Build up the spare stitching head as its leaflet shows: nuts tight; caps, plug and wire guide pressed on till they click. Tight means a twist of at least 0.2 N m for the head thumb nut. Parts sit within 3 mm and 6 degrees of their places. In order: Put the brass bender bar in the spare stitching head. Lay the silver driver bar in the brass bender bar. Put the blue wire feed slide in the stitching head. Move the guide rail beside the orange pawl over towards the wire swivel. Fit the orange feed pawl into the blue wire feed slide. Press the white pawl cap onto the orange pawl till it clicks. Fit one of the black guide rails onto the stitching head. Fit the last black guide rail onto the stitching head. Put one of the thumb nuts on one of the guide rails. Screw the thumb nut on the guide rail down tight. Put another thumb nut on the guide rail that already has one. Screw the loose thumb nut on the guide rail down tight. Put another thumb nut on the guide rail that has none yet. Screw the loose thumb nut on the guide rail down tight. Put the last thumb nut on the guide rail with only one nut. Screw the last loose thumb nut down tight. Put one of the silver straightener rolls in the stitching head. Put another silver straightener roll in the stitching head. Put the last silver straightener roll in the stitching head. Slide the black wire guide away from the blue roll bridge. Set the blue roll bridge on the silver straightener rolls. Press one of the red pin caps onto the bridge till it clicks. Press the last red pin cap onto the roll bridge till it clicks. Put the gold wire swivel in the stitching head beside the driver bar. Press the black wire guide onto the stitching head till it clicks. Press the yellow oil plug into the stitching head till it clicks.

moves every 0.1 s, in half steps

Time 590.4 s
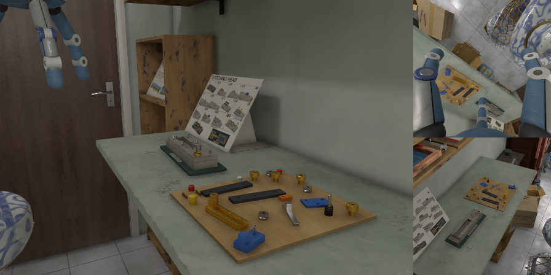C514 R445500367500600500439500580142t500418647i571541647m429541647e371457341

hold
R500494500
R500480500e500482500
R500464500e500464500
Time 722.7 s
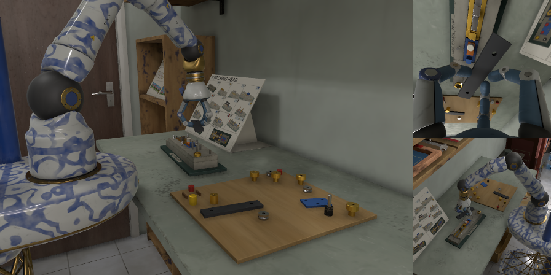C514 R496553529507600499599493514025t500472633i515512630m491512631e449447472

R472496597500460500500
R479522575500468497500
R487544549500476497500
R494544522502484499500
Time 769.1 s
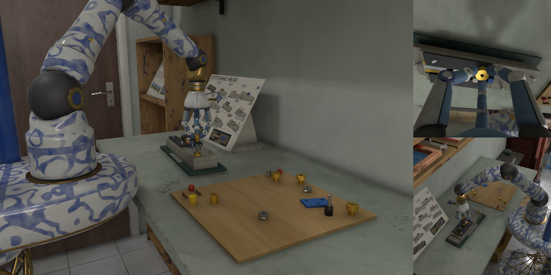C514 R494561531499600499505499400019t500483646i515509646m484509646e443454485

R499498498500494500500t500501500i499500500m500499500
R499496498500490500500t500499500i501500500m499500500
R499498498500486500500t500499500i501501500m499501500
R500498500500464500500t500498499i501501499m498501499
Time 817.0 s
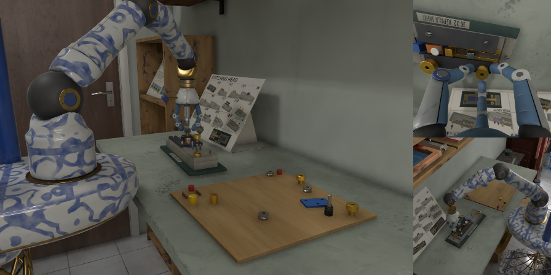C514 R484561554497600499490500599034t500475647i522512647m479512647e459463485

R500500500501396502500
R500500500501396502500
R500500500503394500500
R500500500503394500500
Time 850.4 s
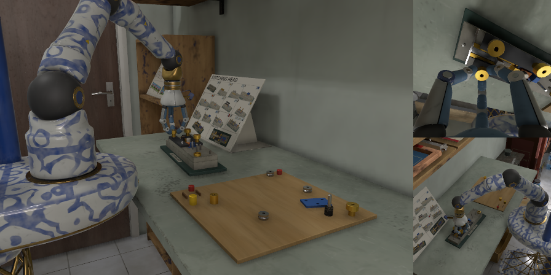C514 R472561549499600501529501404021t500481647i516509647m484509646e432457490

R499498498500446500500t500499500i502501500m499501500
R500498500500410500500t500498499i502501499m498501499
R500498500502392499500t500495499i504502499m495503500
R500498500502390499500i504502499m496502500
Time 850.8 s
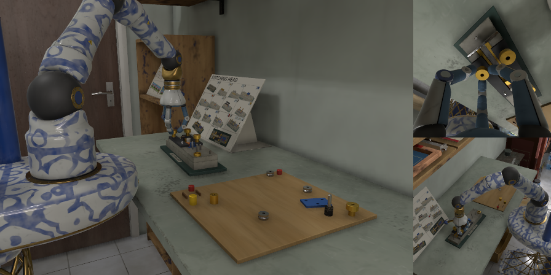C514 R472561549499600500576501435027t500478647i519511646m482511646e436456488

R502500499502388499500i503502500
R502500499500388500500
R500498500500388500500
R500498500502390499500
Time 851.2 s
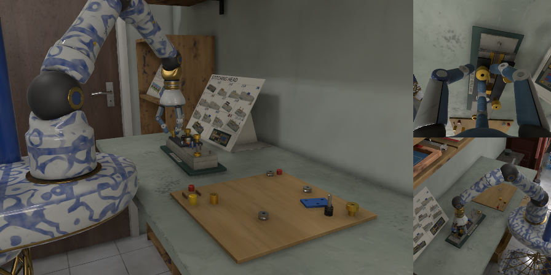C514 R472561549499600500599501512033t500475646i522513646m479512646e442455486

R500500500502390499500
R500500500500390500500
R500498500500390500500
R500498500500390500500
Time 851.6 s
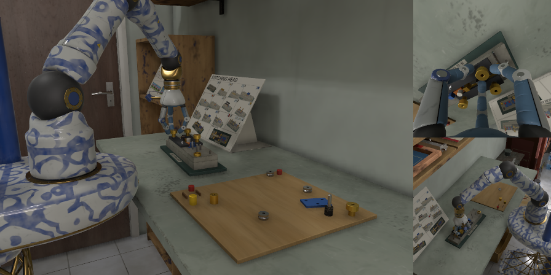C514 R472561549499600500560500580033t500475646i522513646m479512646e447455483

R500500500500390500500
R500500500502388499500m499501500
R500500500502388499500
R499500498500390500500
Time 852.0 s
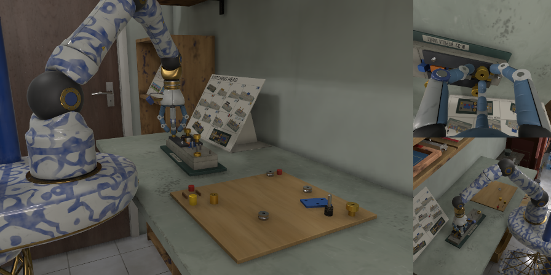C514 R472561549499600501481499598034t500475646i522513646m479513646e453455481

R500500500499390498500
R500500500500390497500
R502500499502390499500
R502500499500390500500
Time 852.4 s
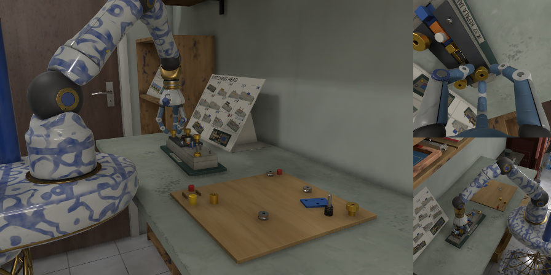C514 R472561549499600501416499554034t500475646i522513646m478513646e459457478

R500500500499390498500
R498500501499388498500
R499500498500388500500
R502500499500390500500
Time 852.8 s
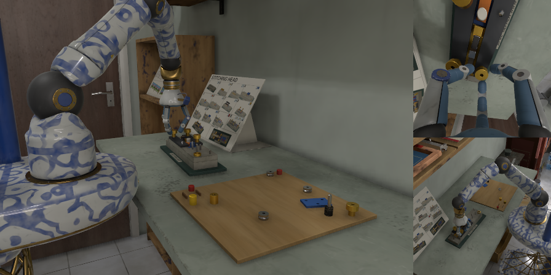C514 R471561549499600500403499475034t500475646i522513646m478513646e465460476

R500498500502390499500
R498500501500390500500t500502500i499499500m502499500
R500500500500390500500t500505500i497498500m504498500
R502500499500396500500
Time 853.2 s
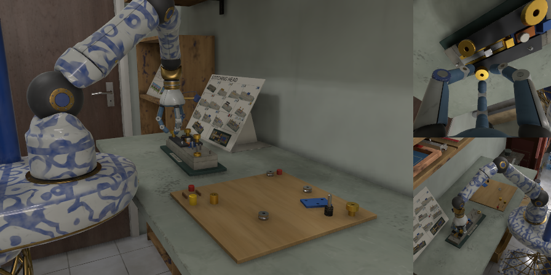C514 R471561549498600500452499412031t500477646i521512646m479512646e471463474

R500500500502434499500t500505500i497498500m504498500
R499500498502484499500t500505500i497498500m504497500
R499500498500542500500t500505500i497498500
R500500500498588501500t500499500i496498500m504497500
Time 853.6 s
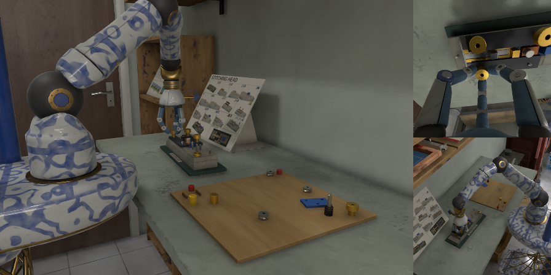C514 R471561549499600501467500406023t500481647i518510646m484510647e472464474

R502500499500610500500t500500499i499500500m499500500
R500500497500614500500t500507497i493497497m507496497
R500498500501614502500t500514494i487493493m514491492
R501498502501612502500t500518492i482490490m519487488
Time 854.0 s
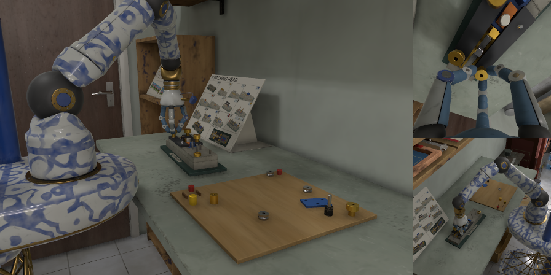C514 R472561549499600501408499460021t500481647i516509646m485511647e466460476

R500498500498612501500i483490490
R499498498498612501500m517485489
R500498500500612500500m516485489
R502498499500614500500
